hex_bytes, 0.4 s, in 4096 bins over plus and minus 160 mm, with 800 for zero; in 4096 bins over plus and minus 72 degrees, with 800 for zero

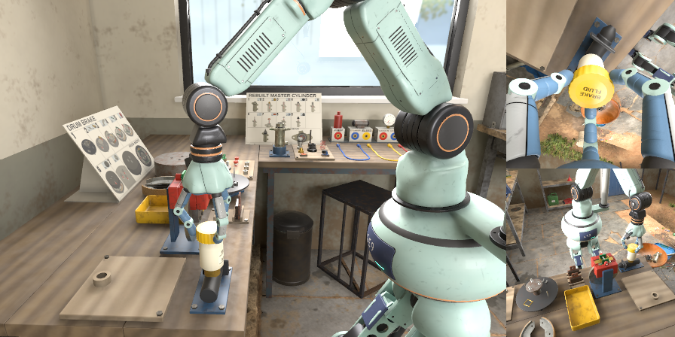R -87 340 622, 0 100 0, 100 0 2, 52, tips 0 -33 146, 30 18 146, -30 17 146. Base. Camera 486, 0 32 95, 100 0 0

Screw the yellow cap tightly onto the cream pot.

8017FC868800800800BCE800800800800800800800800800800800800
